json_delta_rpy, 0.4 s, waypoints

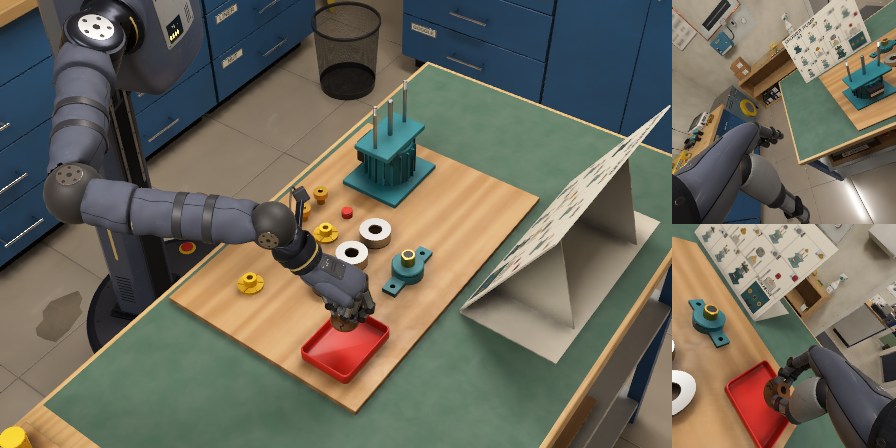R 602 -471 102, -1 0 -100, 100 9 -1, 14, tips 15 32 124, 24 59 125, 6 63 125, -10 43 56, -22 42 51. L 392 327 331, 0 0 -100, -99 17 0, 96, tips 15 12 123, 21 -106 124, 4 -106 125, -13 -107 122, -28 -104 102. Base. Camera 908 -1399 1261, -23 68 -70, 96 29 -3

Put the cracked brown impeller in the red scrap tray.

{"right": {"position": {"x": 1.4, "y": -6.6, "z": -16.6}, "rotation": {"roll": -0.3, "pitch": -0.3, "yaw": 0.4}, "grip": 0.01, "thumb": {"thumb_x": 1.0, "thumb_y": 10.0, "thumb_z": -3.0}, "index": {"index_x": -1.0, "index_y": -5.0, "index_z": -2.0}, "middle": {"middle_x": 0.0, "middle_y": -6.0, "middle_z": -3.0}, "ring": {"ring_x": -0.1, "ring_y": 0.2, "ring_z": -0.2}, "little": {"little_x": 0.6, "little_y": -0.8, "little_z": 0.4}}, "left": {"position": {"x": 0.4, "y": 0.8, "z": -0.5}}, "base": {"forward": 0.1, "left": 0.0, "turn_left": -0.1}}
